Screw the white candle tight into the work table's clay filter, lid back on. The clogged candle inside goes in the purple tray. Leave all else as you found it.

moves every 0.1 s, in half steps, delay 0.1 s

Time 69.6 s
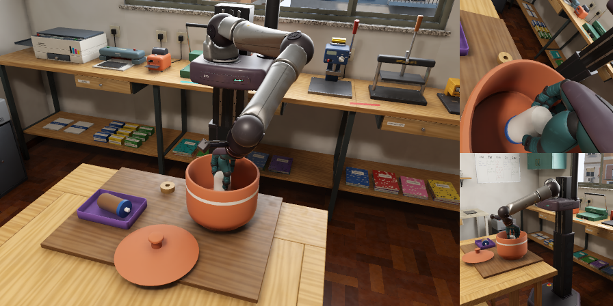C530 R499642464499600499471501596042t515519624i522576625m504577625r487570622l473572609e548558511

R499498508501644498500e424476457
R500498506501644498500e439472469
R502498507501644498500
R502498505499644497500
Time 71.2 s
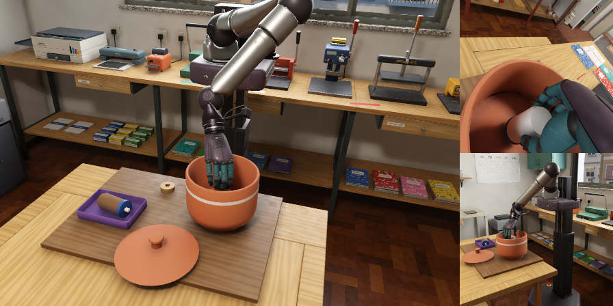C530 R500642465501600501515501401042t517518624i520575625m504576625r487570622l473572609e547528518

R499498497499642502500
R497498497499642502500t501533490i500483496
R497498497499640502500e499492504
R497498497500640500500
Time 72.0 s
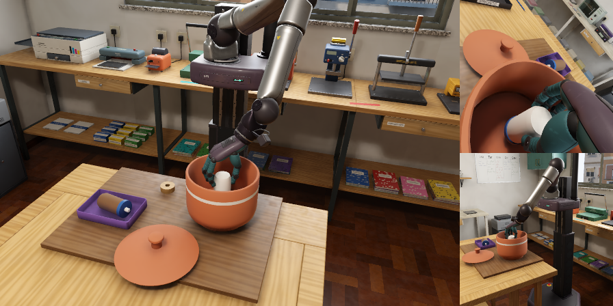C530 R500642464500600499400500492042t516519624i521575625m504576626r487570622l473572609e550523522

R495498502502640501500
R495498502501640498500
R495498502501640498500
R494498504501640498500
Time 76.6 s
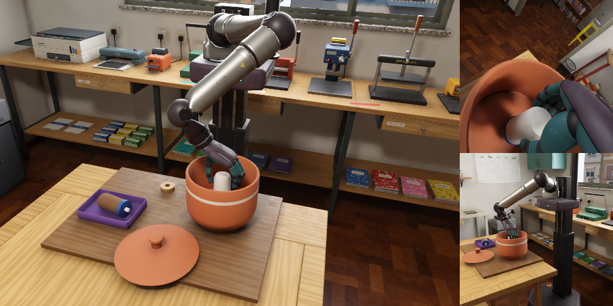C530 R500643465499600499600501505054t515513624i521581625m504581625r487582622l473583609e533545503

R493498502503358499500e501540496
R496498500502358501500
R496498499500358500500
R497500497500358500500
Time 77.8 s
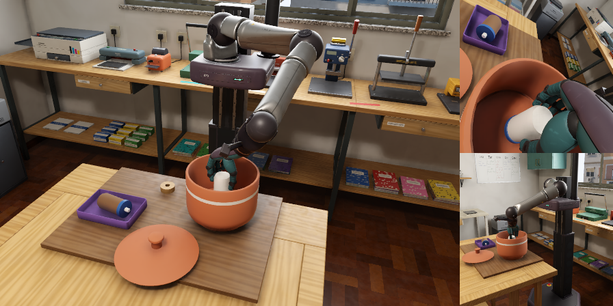C530 R499643464501600500419501559054t515513624i521581625m504581625r487582622l473583609e560557522

R503496503499358502500
R502496505497360501500
R502498507497366501500
R499496508495392502500
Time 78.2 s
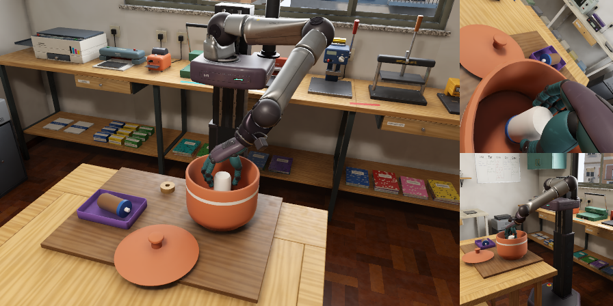C530 R500643463501600501402502481054t515513624i521581625m504581625r487582622l473583609e569548535

R498496506495434502500
hold
hold
R500498504500498500500
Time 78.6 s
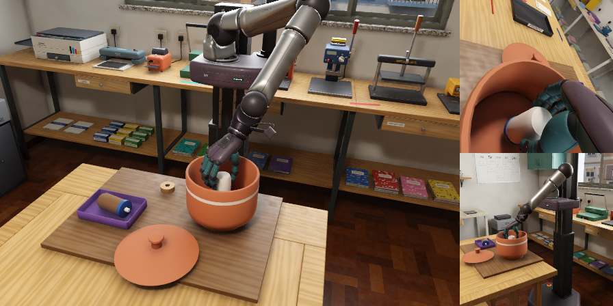C530 R500643464500600500421500438054t515513624i521581625m504581625r487582622l473583609e562530531

hold
hold
Rt500505500i500495500m500495500r500495500l500495500
hold
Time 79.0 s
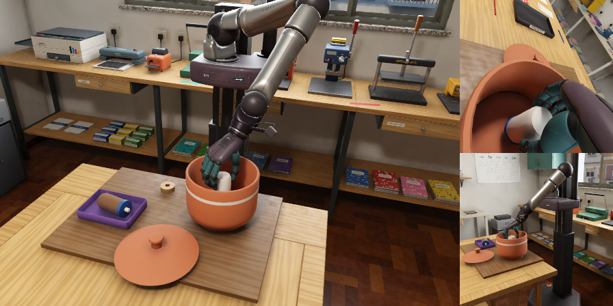C530 R500643464500600500422500437054t515513624i521581625m504581625r487582622l473583609e561529531

Rt500505500i500495500m500495500r500495500l500496500
Rt500499500i500495500m500499500r500495500l500496500
Rt500501500i500499500r500495500l500495500
Rt500513498i500494499m500496499
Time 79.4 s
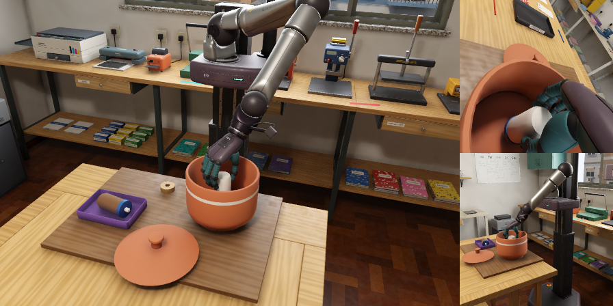C530 R500643464500600500422500437046t515516625i521576625m504577626r487575622l473578609e561529531

Rt502526494i500489498m500493498
Rt502533490i499484496m500490497
R497498503498506499500t502531491i499484496
R495498502500540500500t502532491i499481496m501488497r500497500l500497500
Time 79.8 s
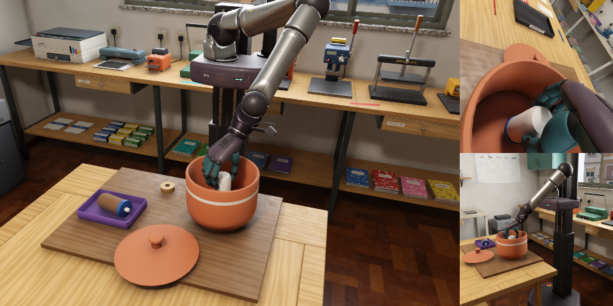C530 R501643464500600500422500437042t516519624i521575625m504577625r487572622l473574609e561529531

R493498502500578500500e567630544
R493498502500612500500
R493498502499630502500i499482496
R493498502499638502500
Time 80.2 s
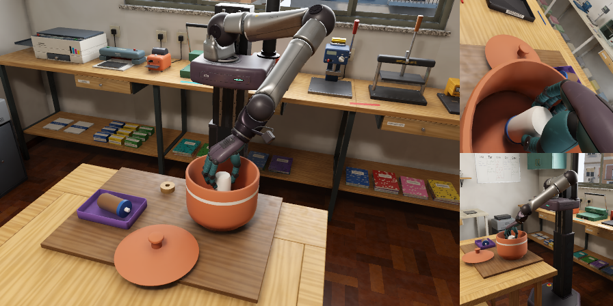C530 R500643464501600500406501467042t516519624i521575625m504577625r487569622l473571609e569545536

R492498504501642503500
R492498505502644501500
R493498506502644501500
R493498506500644500500
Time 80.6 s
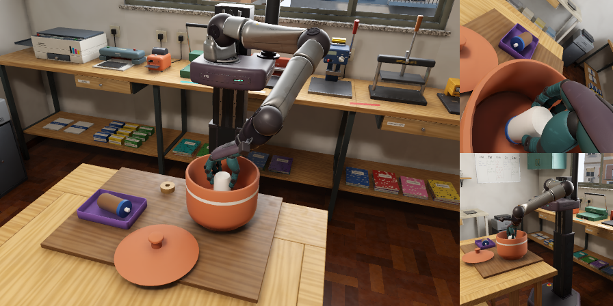C530 R499643463500600499411500545042t515519624i521575625m504577625r487569622l473571609e564558527

R495498507501644498500
R495498507501642498500
R497498507501642498500
R497498507501642498500
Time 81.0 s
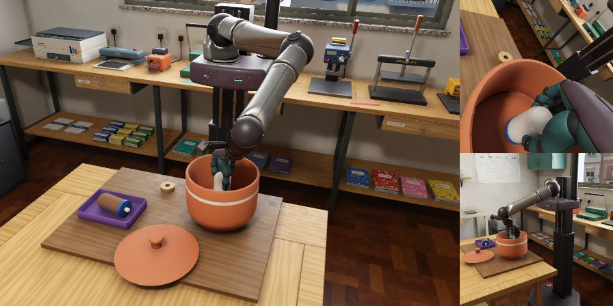C530 R499643464499600499472501596042t515519624i521575625m504577625r487569622l473571609e548559511

R499496508501644498500
R500498506501644498500
R502496507499644497500e455464479
R502498505499644497500
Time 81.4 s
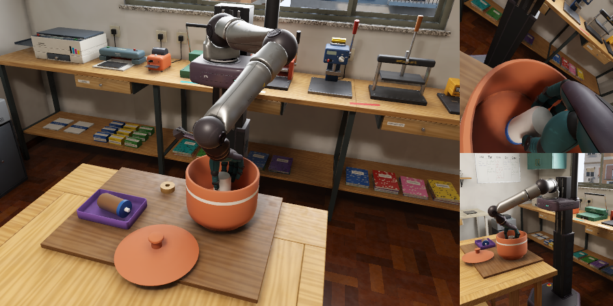C530 R499643465499600500550501586042t515519624i521575625m504577625r487569622l473571609e535554503

R503498503499644497500
R503498503499642497500
R504498501498642499500e512444515
R504496501500642500500
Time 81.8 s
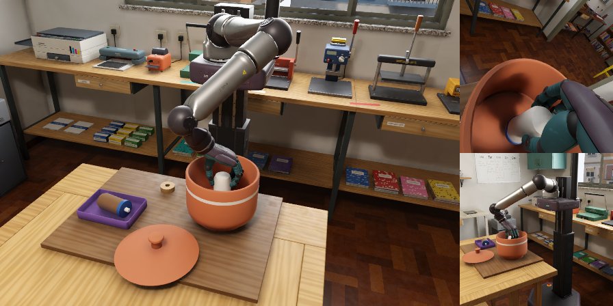C530 R499643466500600500598500521042t515519624i521575625m504577625r487569622l473571609e532546502

R503496499500642500500
R503496499498640499500e547444541
R501496498498640499500
R501498498498640499500e569452560
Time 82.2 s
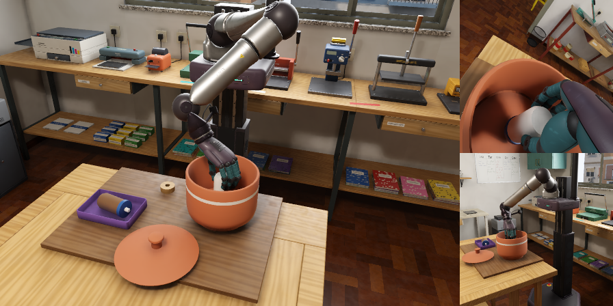C530 R500643465500600501582500443042t516519624i521575625m504576625r487569622l473571609e536536507

R499498497500642500500
R499498497499642502500e572454576
R497496497499642502500
R497496497499642502500
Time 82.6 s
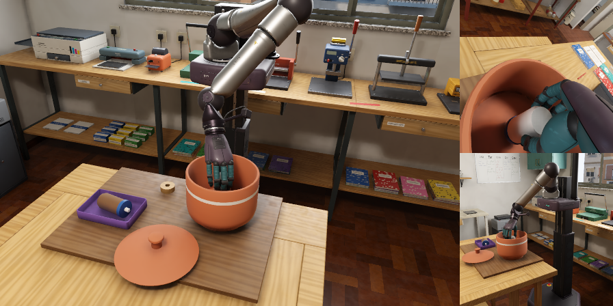C530 R501643465501600501515500401042t516519624i521575625m504576625r487569622l473571609e547528517

R494496498499642502500
R494496498499642502500
R494498498501640503500e504494506
R494498500501640503500
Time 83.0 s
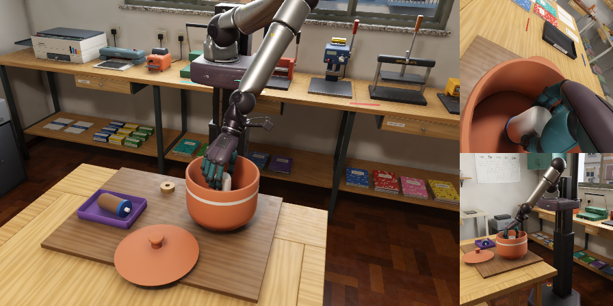C530 R500643464501600500438500422042t517518624i521574625m504576625r487569622l473571609e552521526

R494498500501640503500
R493496502502642501500
R493496502502642501500e460548440
R492498504502642501500
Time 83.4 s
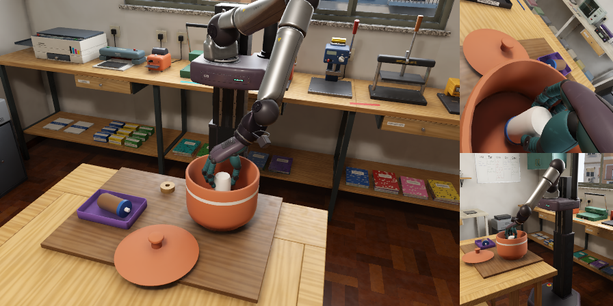C530 R500643464500600499400500492042t516518624i521575625m504576625r487569622l473571609e551525522

R492498504502640501500
R494498504502640501500
R494498504500640500500
R493496506501640498500
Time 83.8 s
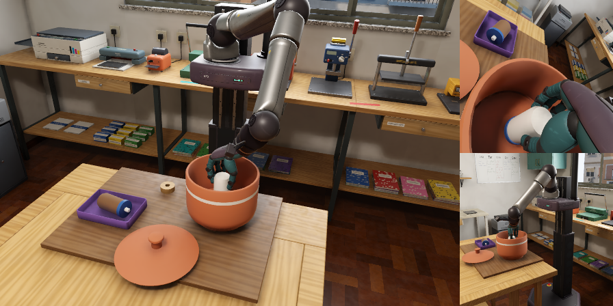C530 R499643464500600499426500567042t516518624i521575625m504576625r487569622l473571609e541533511

R495496507501640498500
R496496505503608499500
R497496503503564499500
hold
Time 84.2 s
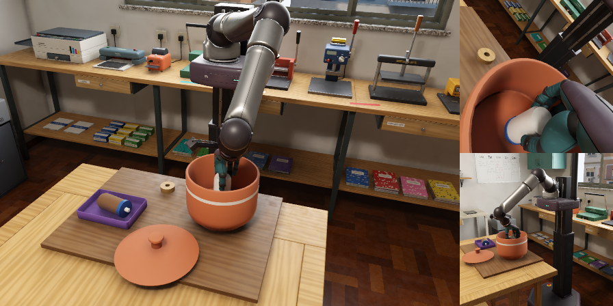C530 R499643464499600500495500600042t516518624i521574625m504576625r487569622l473571609e528537502

hold
hold
Rt501529492i499484497m500490498
Rt500514498i500493499m500495499
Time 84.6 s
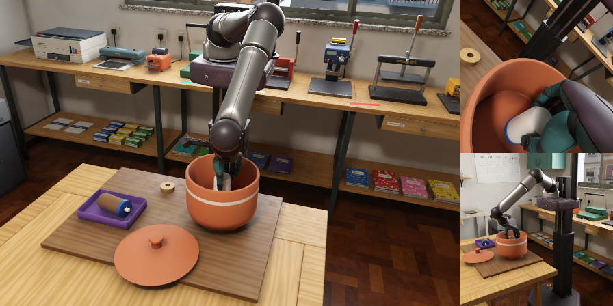C530 R499643465500600500506500600042t516518624i521575626m504576626r487569622l473571609e525538501

Rt500499500i500501500m500501500
Rt500498500i500503500m500503500r500503500l500503500
Rt500496500i500505500m500505500r500505500l500505500
Rt499494500i500507500m500506500r500511500l500511500
Ri500503500m500502500r500510500l500510500
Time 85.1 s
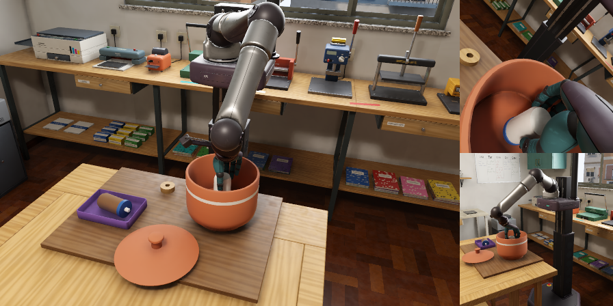C530 R499643465500600501506499600051t516514625i522579626m504580626r487573622l473575609e525538501

Rt499499500
hold
R497500501498468499500t500502500
R497500501498424499500
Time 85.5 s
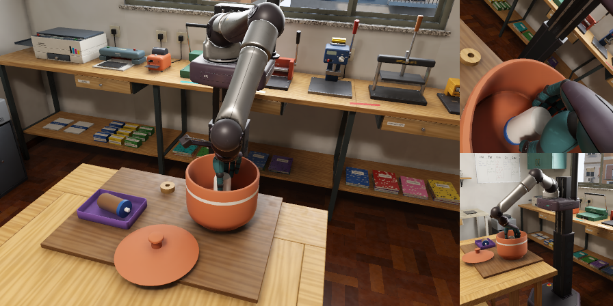C530 R499643465500600501505499600055t515511625i522581626m504581626r487581622l473584609e525538501

R500498500498384499500t500501500
R503498499499366502500
R503496499499358502500
R503496499501356503500
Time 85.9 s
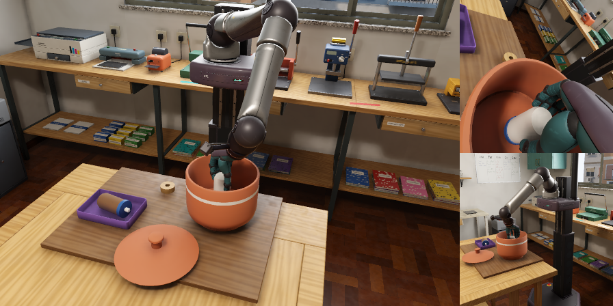C530 R499643464500600499446501584054t515512625i522581626m504581626r487582622l473584609e534536506

R502496501501356503500
R502496501499356502500
R504496501500358500500
R503496503500358500500
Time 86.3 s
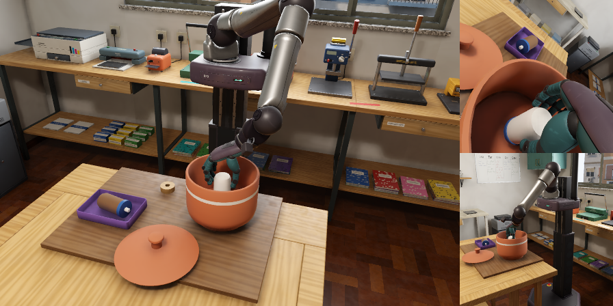C530 R499643464500600500402500518054t515512625i522581626m504581626r487582622l473584609e547528517

R504498506499358502500
R504498506497356501500
R505498508498356499500
R504498508500356500500e507512498
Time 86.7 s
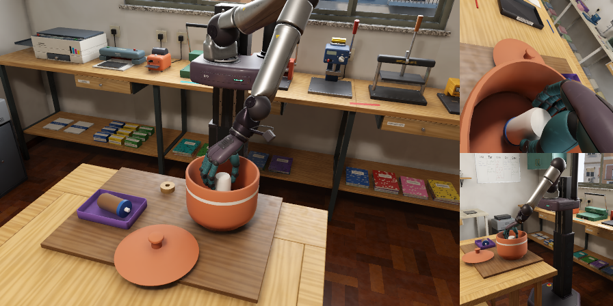C530 R500643463500600500420500440054t515512625i522581626m504581626r487582622l473584609e552522525

R503498510500358500500
R500498511500358500500
R500498513499358497500e459548438
R498498510499358497500e443550430
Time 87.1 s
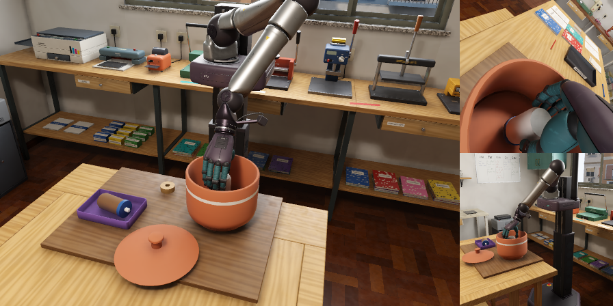C530 R500643464499600500489500401054t515512625i522581626m504581626r487582622l473584609e551525523

R497498509501358498500e433550428
R495498509501358498500e430554431
R492498510501358496500e431554438
R492498510501358496500e439558447
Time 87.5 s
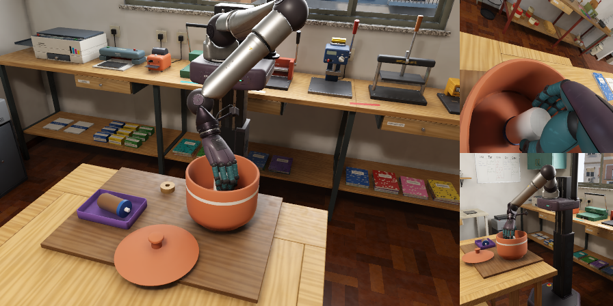C530 R500643465499600500565501424054t515512625i522581626m504581626r487582622l473584609e542533512

R491498507501356496500e450560458
R492498505501356498500e461562466
R490498505503358499500e473562475
R490498503503358499500e487562484
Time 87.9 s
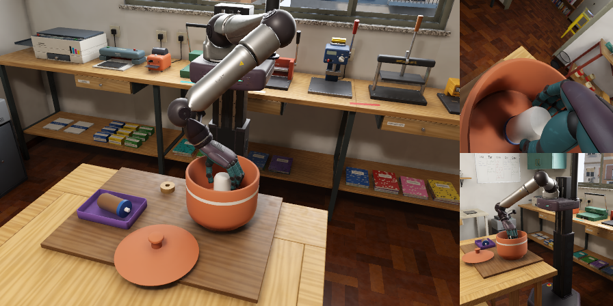C530 R500643465499600499600500496054t515512625i522581626m504581626r487582622l473584609e534542504

R493498502503358499500
R494498500500358500500
R496498500500358500500
R496498499500360500500
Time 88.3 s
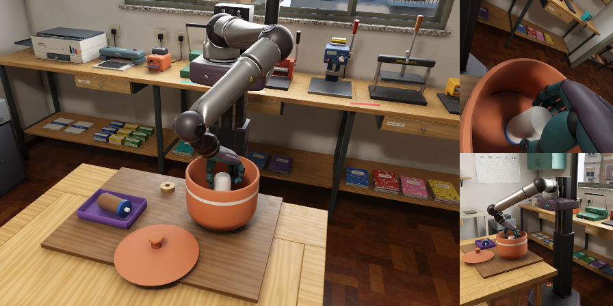C530 R499643465500600499571501570054t515512625i522581626m504581626r487582622l473584609e533552502

R497498497502360501500
R499500497502360501500
R499498497502358501500e586532555
R501500498500358500500
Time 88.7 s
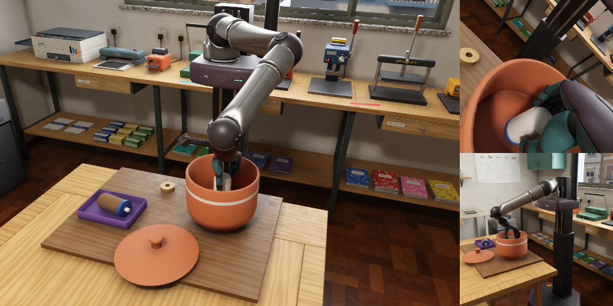C530 R498643464500600500498500600054t515512625i522581626m504581626r487582622l473584609e541557506

R503498499499358502500
R503498499499358502500
R502498501499358502500
R502496501499358502500
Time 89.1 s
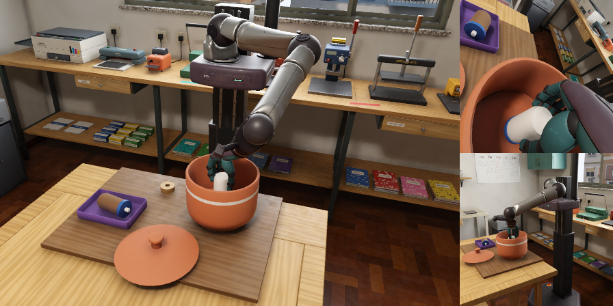C530 R499643464501600500426501567054t515512625i522581626m504581626r487582622l473584609e557560519

R501496503497358501500
R503496503497358501500
R502496505497364501500
R502498507497372501500
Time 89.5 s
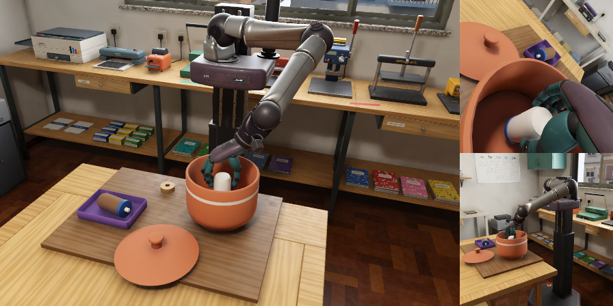C530 R500643463502600501400502491054t515512625i522581626m504581626r487582622l473584609e569555534

R500498506497392503500
R498496506495430502500
hold
R499496504497490501500
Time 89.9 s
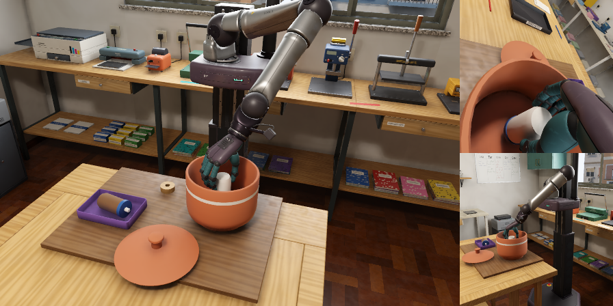C530 R500643464500600501421501439054t515512625i522581626m504581626r487582622l473584609e564534532

hold
hold
hold
R497498503
hold
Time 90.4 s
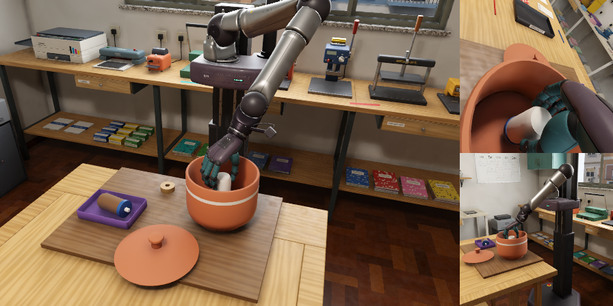C530 R500643464500600500422500437054t515512625i522581626m504581626r487582622l473584609e562531532

R496498505
hold
hold
hold
Rt500503500i499496500m500496500r500496500l500497500
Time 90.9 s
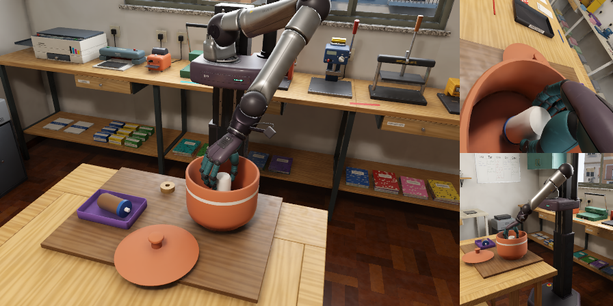C530 R500643464500600500422500437054t515512625i522581626m504581626r487582622l473584609e562531532

Rt500505500i499495500m500494500r500495500l500496500
Ri500495500m500494500r500495500l500496500
Rt499500500i500494500m500494500r500494500l500496500
Rt500502499i500498499m500498499r500493500l500494500
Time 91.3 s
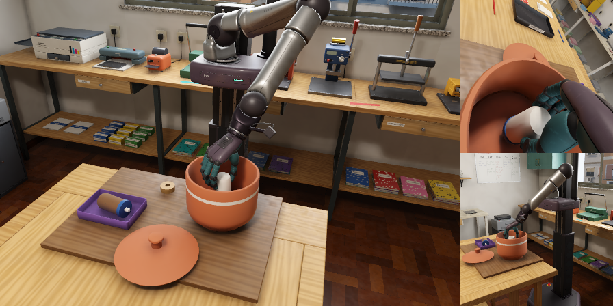C530 R500643464500600500422500437046t515515625i521576626m504576626r487576622l473579609e562531532

Rt501516497i500492498m500496498l500494500
Rt502529493i500487497m500494497
Rt502534491i499483497m500491498l500498500
R497496501500502500500t502532492
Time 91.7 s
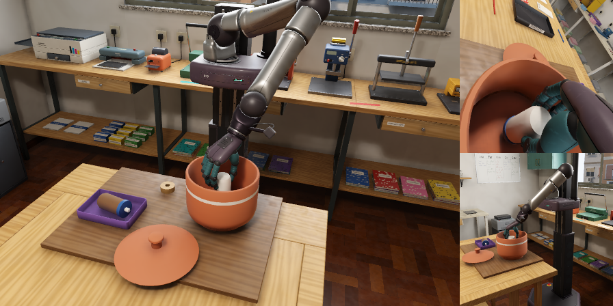C530 R500643464500600500422500437043t516517624i521575625m504575625r487570622l473573609e562531532

R496498500500528500500t502532491i499481496m501489497r500499500l500498500
R498498499500562500500
R498500499500592500500
R499500497500614500500
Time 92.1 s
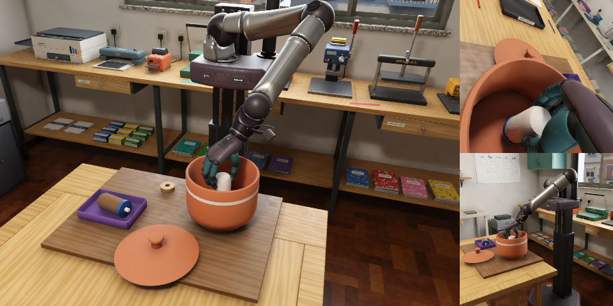C530 R500643464500600500411501454042t515518624i521575625m504575625r487569622l473571609e567539535

R496500499500628500500
R496500500499638502500
R496500500501640503500t507532491
R495500502502640501500
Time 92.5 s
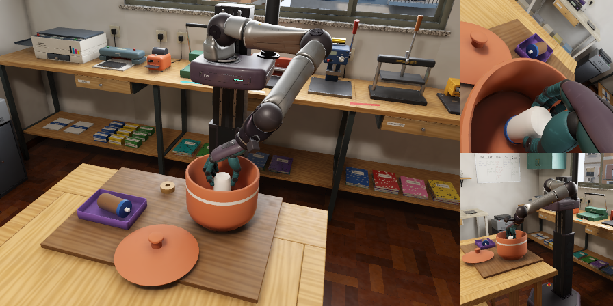C530 R500643464500600499403500524042t512518624i521575625m504576625r487569622l473571609e569559534

R495500502500640500500
R495500502500640500500
R494500504501640498500
R494498504501640498500
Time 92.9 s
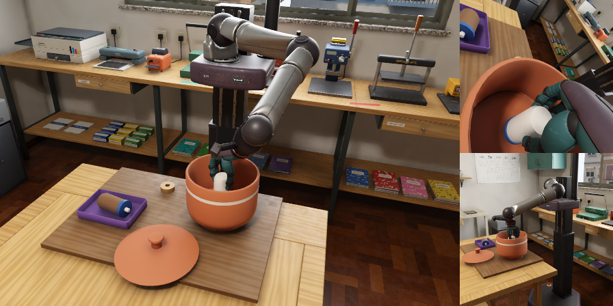C530 R499643464499600499449500586042t514519624i521575625m504576625r487569622l473571609e556562518

R496498505501642498500
R496498505501642498500e408462444
R496498505499642497500
R498498506499640497500
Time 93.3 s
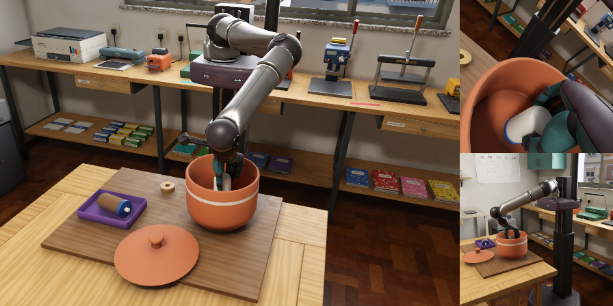C530 R499643465499600500527500596042t514518624i521575625m504576625r487569622l473571609e540558506

R498498506501640498500
R500498506501640498500
R500498506501642498500
R502498505500642500500
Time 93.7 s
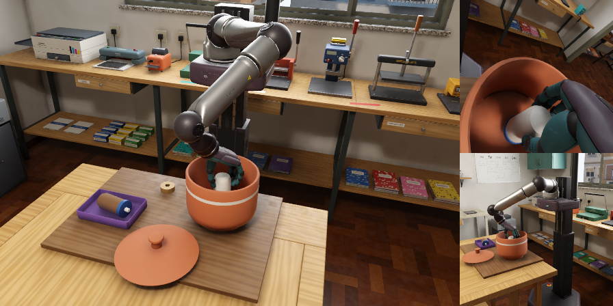C530 R499643465500600500588500548042t515518624i521575625m504576625r487569622l473571609e532550502

R502498505500642500500
R503498503500640500500
R503498503498640499500e535440532
R503498503498640499500
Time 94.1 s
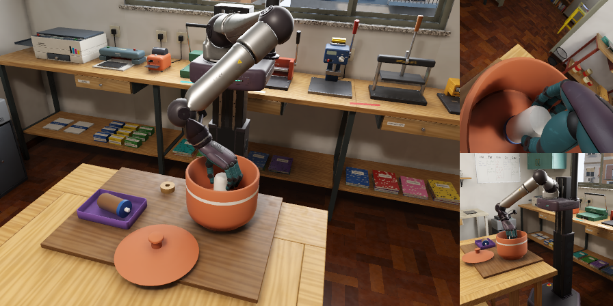C530 R500644465500600500596500470042t516518624i521575625m504575625r487569622l473571609e532540504

R503498503500642500500e558448549
R504498501500642500500
R502498501500640500500e572454565
R503498499498640499500
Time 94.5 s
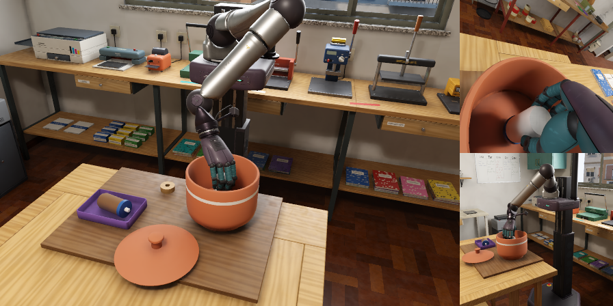C530 R500644465500600500545500411042t516518624i521575625m504575625r487569622l473571609e540531511

R503498499498640499500
R503498499498640499500
R501498498500640500500
R501500498500642500500
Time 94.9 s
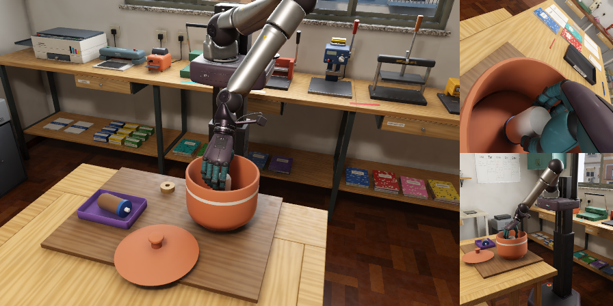C530 R500644464500600500468500405042t516518624i521575625m504575625r487569622l473571609e549524522

R499500497500642500500e517502517
R499500497500642500500
R499502497500640500500
R498502499500640500500e483544460
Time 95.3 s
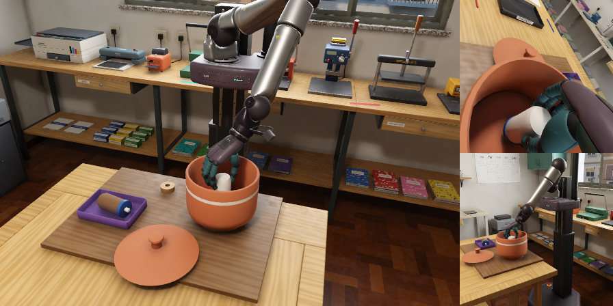C530 R500644464500600500409500458042t515517624i521574625m504575625r487569622l473571609e553523525

R496504499500640500500
R496504499500640500500
R496504500502636501500t506533491m500490498
R496502500503624499500
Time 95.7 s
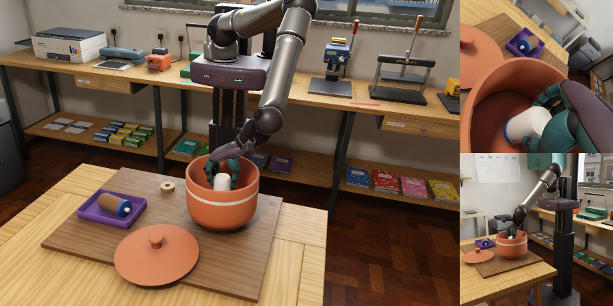C530 R499644464500600499407500536042t514518624i521575625m504575625r487569622l473571609e549530518

R496502500501608498500
R496502500501588498500
R497504503500572500500t509532490m501488497
R497502503500556500500
